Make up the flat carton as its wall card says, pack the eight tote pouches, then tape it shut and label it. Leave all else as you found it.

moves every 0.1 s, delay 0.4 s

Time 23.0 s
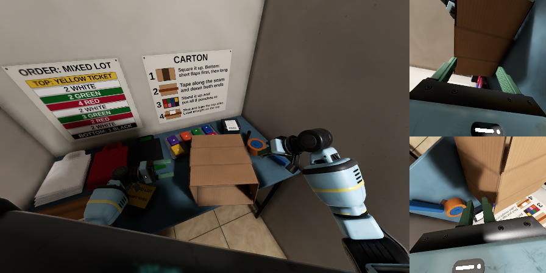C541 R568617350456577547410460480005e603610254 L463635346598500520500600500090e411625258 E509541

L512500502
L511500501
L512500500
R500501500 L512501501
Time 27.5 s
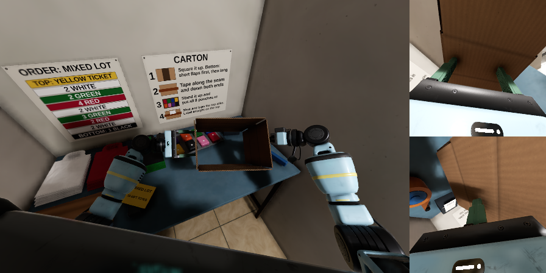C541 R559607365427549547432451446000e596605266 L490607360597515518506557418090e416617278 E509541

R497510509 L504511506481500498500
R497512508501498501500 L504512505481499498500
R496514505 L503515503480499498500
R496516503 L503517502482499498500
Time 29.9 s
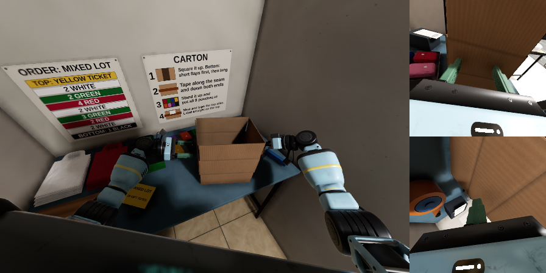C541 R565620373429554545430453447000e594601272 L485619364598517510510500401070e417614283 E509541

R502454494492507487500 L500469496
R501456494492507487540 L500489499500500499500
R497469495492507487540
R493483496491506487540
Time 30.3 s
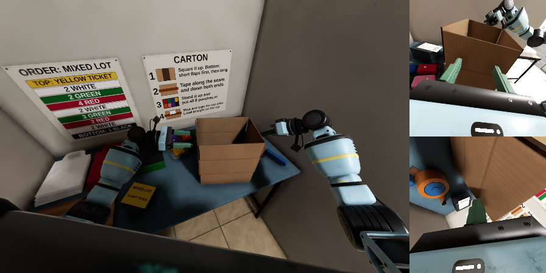C541 R566601370446571546416463460000e600593275 L484598361598515510510500401070e412612283 E509541

R491494498490506487535
R489499499490506488500
R489502498490506488500
R488503498490506487500
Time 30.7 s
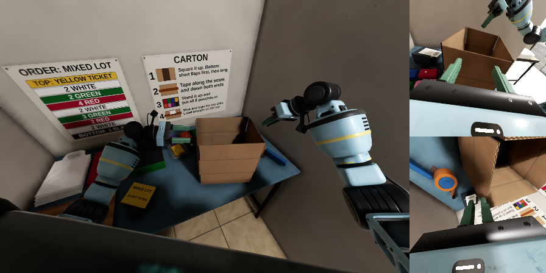C541 R565587368466585540407475473029e599582282 L484595361598514510510500401070e412612284 E509541

R488502498490506487500
R489502498490506488500
R494501499494504493500e489486508
hold
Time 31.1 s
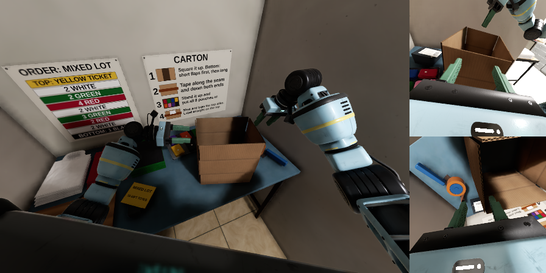C541 R560588367486595529402490484050e592575289 L484595361598514510510500401070e412612284 E509541

R501500500500500500500
hold
R499500499 L500500500500501500500
R500500495500502500500 L501501502500503500500
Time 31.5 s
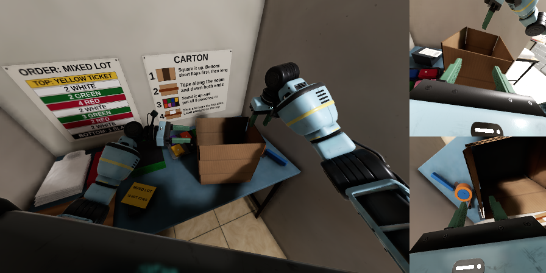C541 R557588367498598521400500491050e587569292 L485595361598514510510500401070e412612284 E509541

R501503490500504500500e509504496 L503501503500505500500
R501514495500503500500e510505495 L503501502500504500500
R500526503e505508496
R499533506
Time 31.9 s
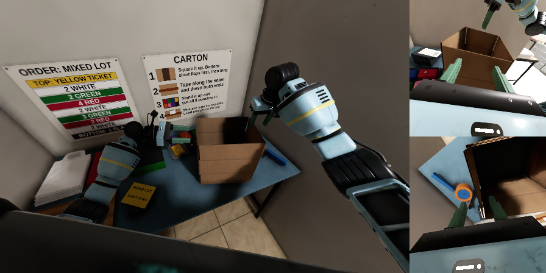C541 R557588365499598521400500493050e587570292 L485596361599514507507500400070e412611285 E509541

R499531506
R500518504
hold
R500500500
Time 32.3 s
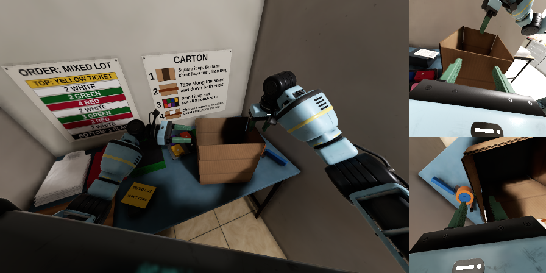C541 R557598366499598520400500494050e589573290 L485596361599514504505500400070e413610286 E509541

R500500500500500500460 L500500500
R500501500500500500460
R500500500500500500460
R500500500500500500470
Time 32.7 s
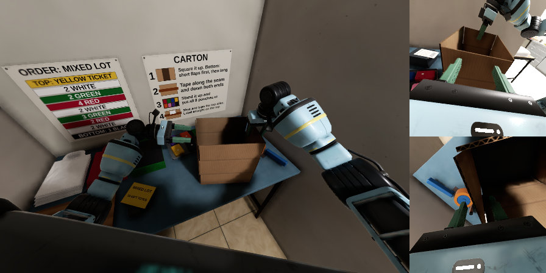C541 R557602367499598521400500494050e589575290 L485596361599514505505500400070e413610287 E509541

hold
hold
L502500500
L514502501
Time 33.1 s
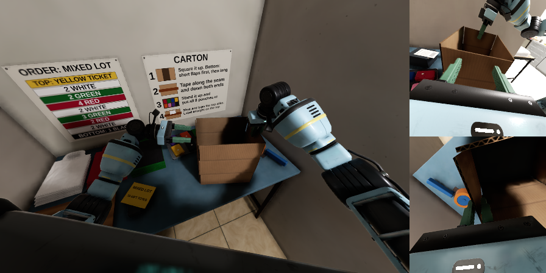C541 R557602367499598521400500494003e589575290 L485596361599514505505500400070e413610287 E509541

L526503501
L532505501
L532506502
L531512502
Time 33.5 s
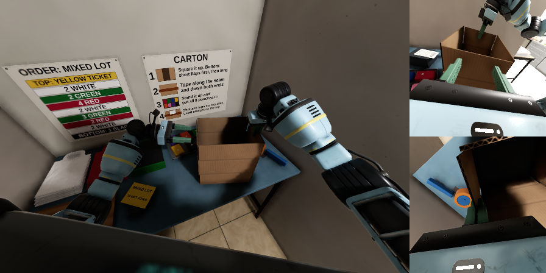C541 R557602367499598521400500494002e589575290 L488596362599514505505500400070e415610287 E509541

L529518501
L526523501
L524525501
L523527500
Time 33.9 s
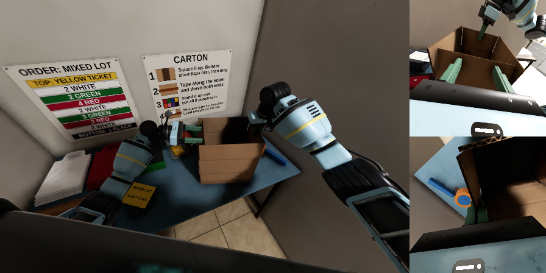C541 R558602367500598521400501494002e589575290 L501598362599514505505500400070e422611289 E509541

R498500500500500501528 L519528500
R496499499 L511519500
R494498497
R492497496
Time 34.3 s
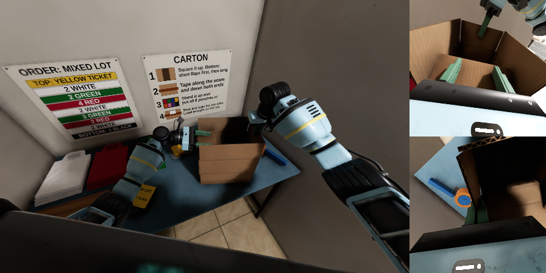C541 R557602367500598521400501495002e588575290 L511608363599513505505500400070e430613288 E509541

R490497496500500500530
R484498497
R477498498500500500540
R473499499500500500531
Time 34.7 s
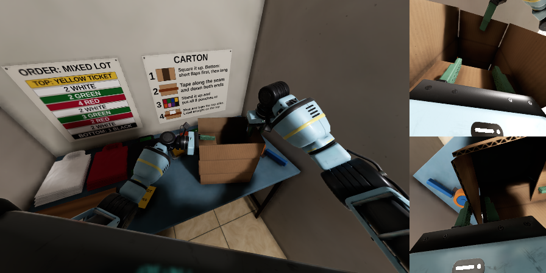C541 R555602366499598521400500495030e588576290 L514612363599513505505500400070e432613288 E509541

R471500499500500500536
R471503499
R470506498
R470510498
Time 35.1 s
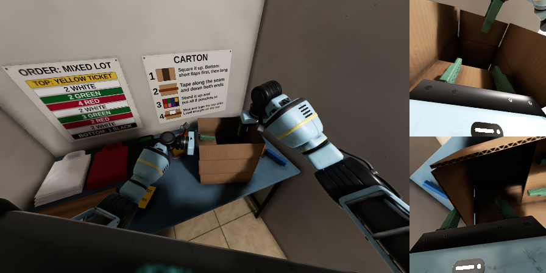C541 R546601365499598521400500495088e583576291 L514612363599514505505500400070e432613288 E509541

R471514499
R474518499
R478522499
R484526499
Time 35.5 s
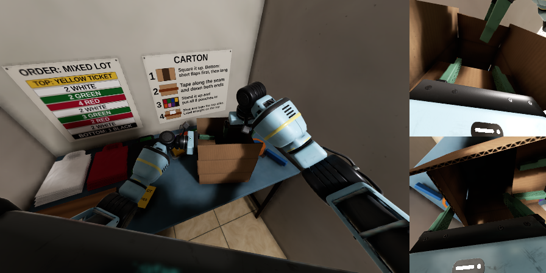C541 R534603364500598521400501495110e575576293 L513612363599514505505500400070e431613288 E509541

R491527500 L500502500
R496519500 L483498499
L463494498
L451491499
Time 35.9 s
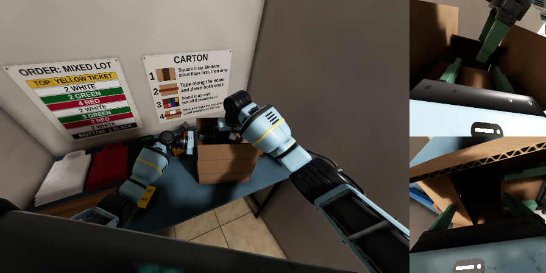C541 R526611364500598521400501495110e570580293 L513612363599515505505500400070e432613288 E509541

R500503500 L452491502500500499474
L459490509
L468487517499501501500
L481483530499501503500
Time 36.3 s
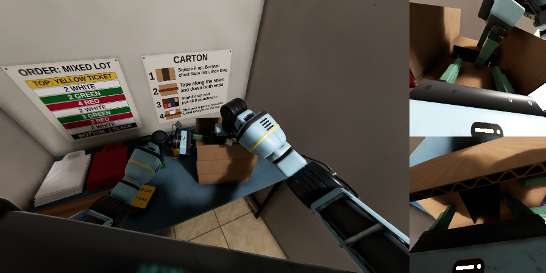C541 R525615364500598521400501495110e569582292 L500610362599514505505500400070e424614286 E509541

L493481539500500504500
L502481540500500504500
L507485534500500504500
L515491522
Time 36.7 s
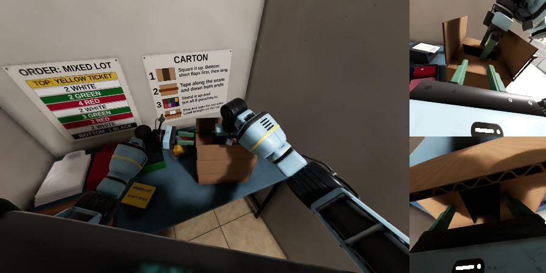C541 R525615364499598521400501495110e569582292 L486605370599516504504499400044e418607292 E509541

L524496511500499501500
L529500505
L529499503
L518501501
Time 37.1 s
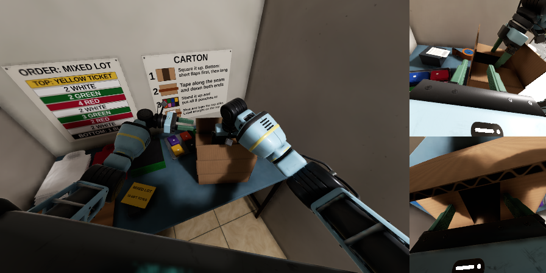C541 R525615364499598521400500495110e569582292 L489598383598520504504500400044e425593305 E509541

hold
hold
L500500500500500500460
L500500500500500500460
